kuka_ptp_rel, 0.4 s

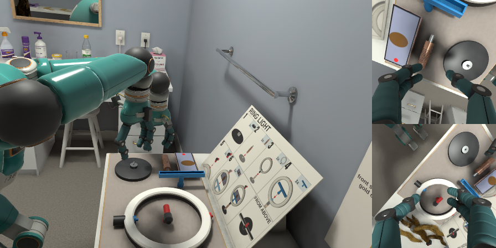R joints 145 64 -91 100 -63 90 -165, 493 -113 971, 0 2 -100, 64 77 1, 53, tips 0 -36 146, 12 34 147, -12 34 147. L joints 116 52 -68 89 -90 96 -93, 571 99 857, 6 2 -100, -91 -40 -7, 45, tips 0 32 145, 12 -30 146, -12 -30 146. Torso joints 333. Base. Camera 503 -753 1372, 17 88 -44, 98 -12 12

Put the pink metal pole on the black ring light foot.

R: GRIP(56.8)
L: PTP_REL {A1 -1.24, A2 -3.43, A3 -1.35, A4 -6.21, A5 -2.93, A6 -3.21, A7 -17.27}
L: GRIP(53.6)
